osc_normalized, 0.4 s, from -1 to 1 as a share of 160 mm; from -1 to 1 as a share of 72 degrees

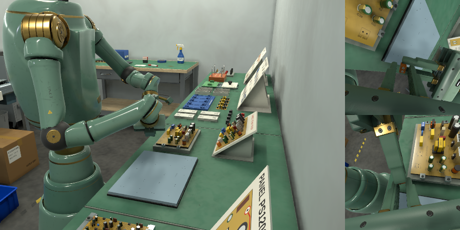R 360 -136 888, 0 70 -71, 100 0 0, 14. L 360 -112 900, 0 -70 -71, 0 -71 70, 24. Base. Camera 385 -1144 1306, 6 94 -32, 100 -6 0

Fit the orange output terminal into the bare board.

[0.000, 0.000, 0.000, 0.000, 0.000, 0.000, 0.83, 0.001, -0.001, -0.002, -0.003, 0.001, 0.000, 0.88, 0.000, 0.000, 0.000]
